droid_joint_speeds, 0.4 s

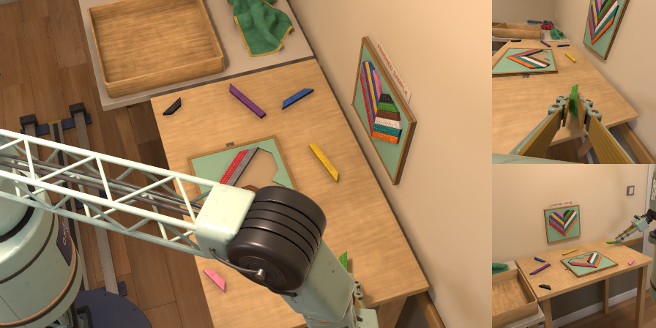R joints 40 76 90 -116 -62 15, 750 -257 864, 32 77 -55, 93 -38 1, 19. Torso joints 349. Camera 363 -850 2343, 15 56 -82, 95 -30 -3

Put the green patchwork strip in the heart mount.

[-0.09, -0.18, 0.84, 1.24, 0.26, -0.73, 1.00, 0.000]
